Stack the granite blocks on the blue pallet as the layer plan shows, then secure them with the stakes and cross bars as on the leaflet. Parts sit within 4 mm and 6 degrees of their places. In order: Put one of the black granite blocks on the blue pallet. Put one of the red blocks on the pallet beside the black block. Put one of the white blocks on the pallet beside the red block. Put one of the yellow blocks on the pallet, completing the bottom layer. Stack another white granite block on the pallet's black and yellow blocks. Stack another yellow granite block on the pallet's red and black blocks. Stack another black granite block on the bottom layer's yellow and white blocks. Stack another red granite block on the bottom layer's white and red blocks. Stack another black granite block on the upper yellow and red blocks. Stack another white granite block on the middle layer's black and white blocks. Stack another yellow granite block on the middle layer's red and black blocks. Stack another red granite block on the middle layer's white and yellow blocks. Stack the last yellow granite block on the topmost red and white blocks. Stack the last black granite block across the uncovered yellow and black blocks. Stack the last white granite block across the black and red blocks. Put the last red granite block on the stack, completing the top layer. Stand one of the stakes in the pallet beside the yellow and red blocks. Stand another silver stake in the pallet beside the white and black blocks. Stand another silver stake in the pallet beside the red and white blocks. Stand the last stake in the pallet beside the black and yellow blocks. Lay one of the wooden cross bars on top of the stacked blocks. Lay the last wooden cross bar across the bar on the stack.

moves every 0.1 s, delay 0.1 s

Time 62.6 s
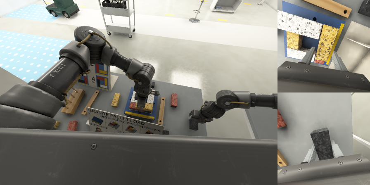C559 R593669296499600501595501468045e642564281 L499647317500600500487500401058e447550335

R460466522499518500500 L452487511500483500500
R457472524499519500500 L449497511500481500500
R456476524499519499500 L449504510500481500500
R456477524500519500500 L450508508500481500500
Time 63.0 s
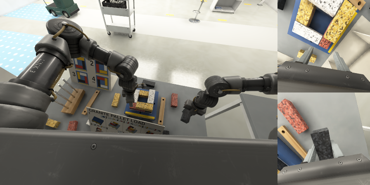C559 R577657306500600500583500444045e630559299 L479645322500600500514500401068e427548336

R456476524500520500500 L449509506500481500500e451503494
R457477524500520500500 L449510504500481500500
R457477524500520500500e458481531 L449509503500481500500
R457477524500520500500 L449510502499481500500
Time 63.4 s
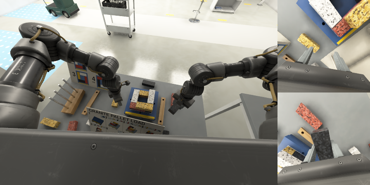C559 R558648317500600500563500422045e613552314 L457649324500600500541500409068e404550333

R456479524500520500500 L449509500500482501500
R456485523500519500500 L449509497500482501500
R457491523500519501500 L450510494500481500500
R458495523501519501500e456488516 L450510492500481500500e454504472
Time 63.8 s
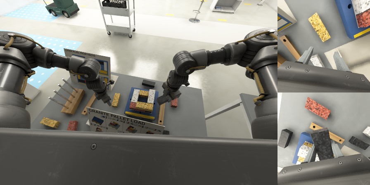C559 R540642327500600500538500408045e595548324 L436653324500600500564500424068e383553323

R457498524501520500500e453488514 L451510489500481500500e457502469
R457498524500520500500e455495511 L452509486500481500500
R457498523500520501500 L452510482500481500500
R457498524501519501500 L453509479500481500500
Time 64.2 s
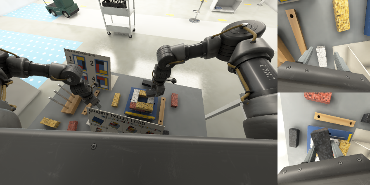C559 R522642337500600500509500400045e576546329 L415657318500600499583500444068e365554309

R459501523501519500500 L456509475500481500500
R461505521500518500500 L457510472500481501500e463510450
R468508517500514500500 L459510469500481501500
R479506512501509501500 L461509467500482500500
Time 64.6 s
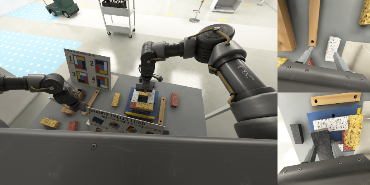C559 R506644346501600499484499401045e559551330 L396662307500600499595500470068e349558289

R490503507501505501500 L464509464501482500500
R498500502 L467509462501481500500
L471508461500482500500
R501498499501500500500 L474508464500483500500
